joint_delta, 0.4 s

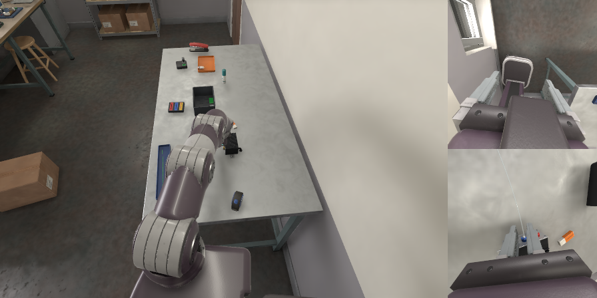R joints 98 83 12 44 25 26 50, 23 -778 852, 14 -32 -94, 16 -93 34, 20. L joints -29 36 19 96 0 29 29, 413 -12 1014, 0 0 -100, 0 -100 0, 94. Torso joints 846. Camera -54 -79 1714, 4 -61 -79, -100 -7 0

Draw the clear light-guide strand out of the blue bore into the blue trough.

R497554473455487513518499
